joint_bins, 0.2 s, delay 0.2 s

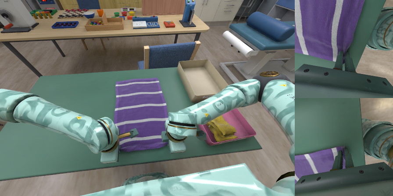R joints 80 37 -106 140 -154 103 -13, 272 -129 814, 1 -1 -100, -100 6 -1, 9. L joints 91 27 -116 136 89 -91 49, 278 98 814, 2 1 -100, -100 5 -2, 8. Torso joints 283. Base. Head -9 53. Camera 159 -11 1310, 60 -9 -80, -16 -99 0

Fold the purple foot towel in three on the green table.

128 128 128 127 129 128 127 9 128 128 128 127 128 128 127 8 128 128 128 128 128 128
